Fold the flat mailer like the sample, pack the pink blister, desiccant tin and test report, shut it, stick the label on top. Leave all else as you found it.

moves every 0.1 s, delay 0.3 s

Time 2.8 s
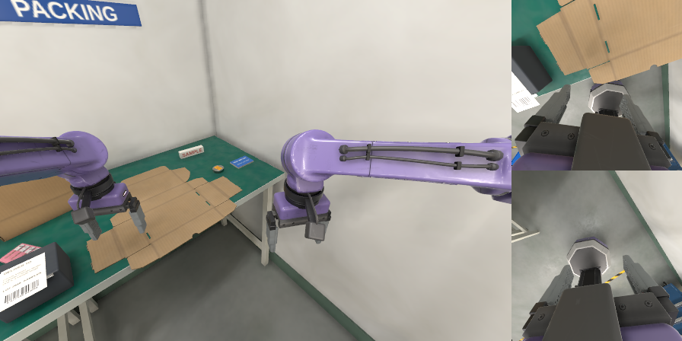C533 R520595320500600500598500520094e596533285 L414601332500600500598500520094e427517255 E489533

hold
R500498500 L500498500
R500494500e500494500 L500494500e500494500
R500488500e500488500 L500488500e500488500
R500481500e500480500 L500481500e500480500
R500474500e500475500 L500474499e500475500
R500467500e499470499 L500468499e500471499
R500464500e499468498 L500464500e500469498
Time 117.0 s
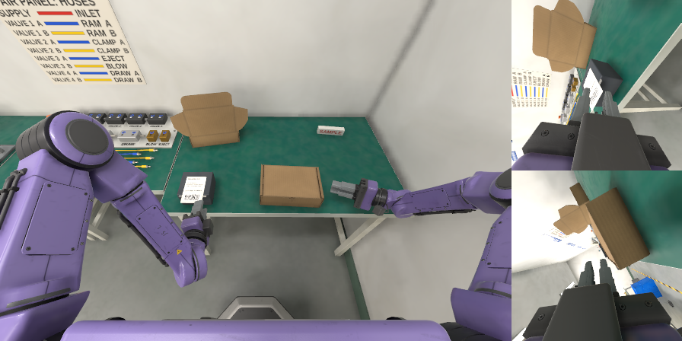C552 R567649348410515540501595469014e610566289 L451650328491535593515593467026e425556306 E500552

hold
hold
hold
L498508512507501500503
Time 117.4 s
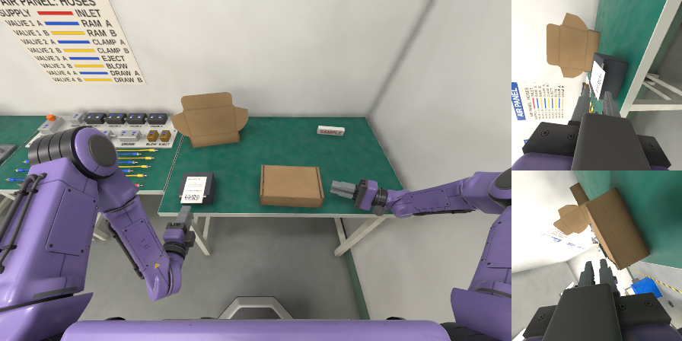C552 R567649348410515540501595469014e610566289 L442651326500524597500597476026e423564307 E500552

L496515523513502499500
L496518533516502499500
L498514535514502500500
L499508528509501500500
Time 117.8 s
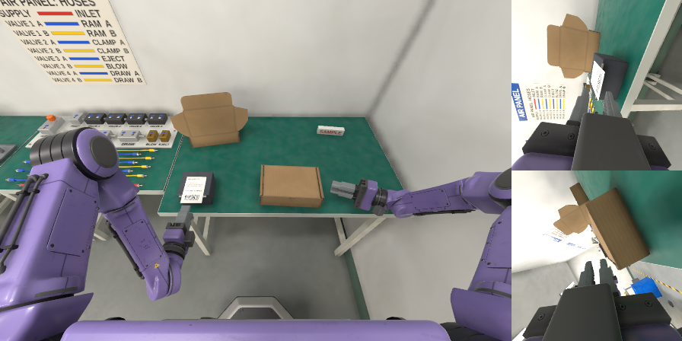C552 R567649348410515540501595469014e610566290 L442652327501521598500598479029e423564307 E500552

L501504519
L501501510
hold
hold
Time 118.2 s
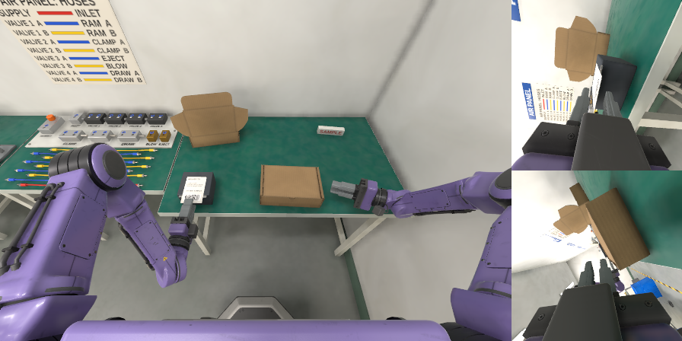C552 R567649348410515540501595469014e610566289 L441656337502507600500600493029e422574307 E500552

L499500500500500500471
L500500500
L500500500
hold
hold
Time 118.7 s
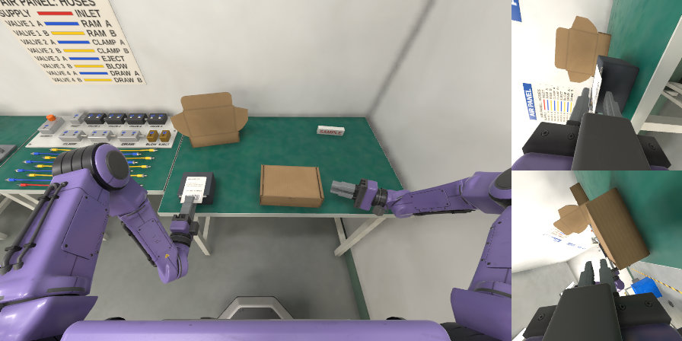C552 R567649348410515540501595469014e610566289 L441657339502507600500600493029e423574307 E500552

hold
hold
hold
hold
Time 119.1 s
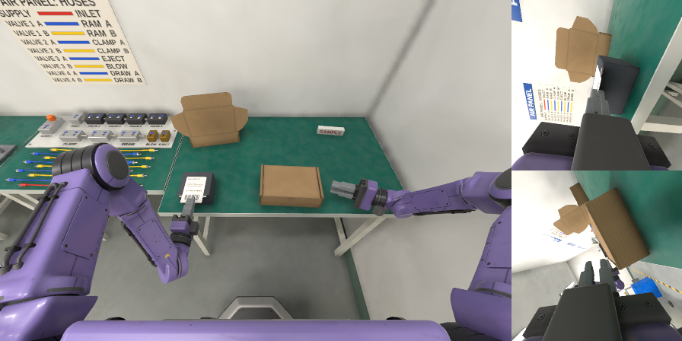C552 R567649348410515540501595469014e610566290 L441656339502506600500600494000e423574307 E500552

hold
L500497500497500500500
L500493501494500500500
L500484502491500500500
L500475502490500500500
L500469502490500501500
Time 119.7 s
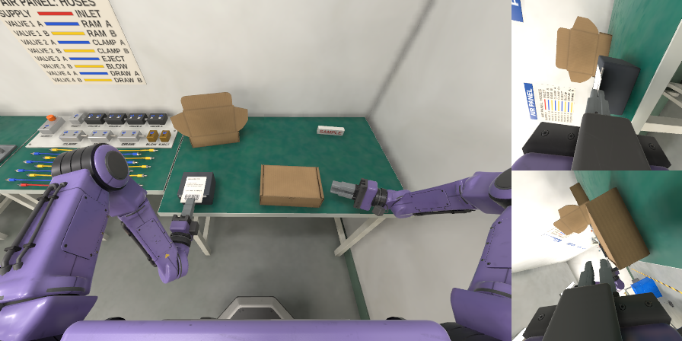C552 R567649348410515540501595469014e610566290 L441656339502506600500600494000e423574308 E500552

L500467500491500501500
L499475499
hold
hold
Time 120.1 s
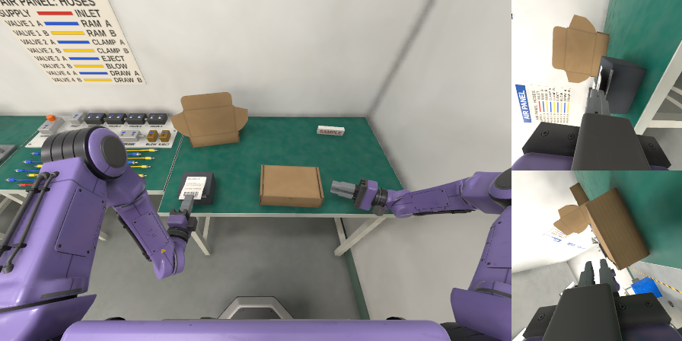C552 R567649348410515540501595469014e610566289 L441650339503516599500599484000e428562307 E500552

hold
hold
L500499500
hold
